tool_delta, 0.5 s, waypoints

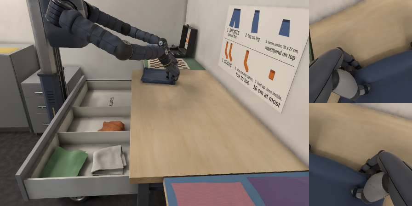R 133 464 1302, -13 91 39, 98 17 -7, 16, tips 15 24 125, 16 67 126, 6 43 74, -10 40 67, -21 39 60. L 139 463 1452, -17 91 -37, -98 -18 2, 18, tips 15 -24 125, 15 -70 126, 6 -44 74, -10 -40 66, -21 -39 60. Base. Camera 624, 2 45 89, 100 -4 0

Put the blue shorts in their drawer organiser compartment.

R499495502500500500484t500508500i501488499m500500500r500500500l500500500 L500504503500500500482t500491499i500509499m500500500r500500500l500500500 B500500500
